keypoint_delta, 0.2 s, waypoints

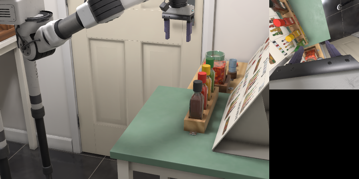R 152 447 1475, 1 100 0, -88 0 48, 75. Base. Camera 712, -1 41 91, 100 3 0

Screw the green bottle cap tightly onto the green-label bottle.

done
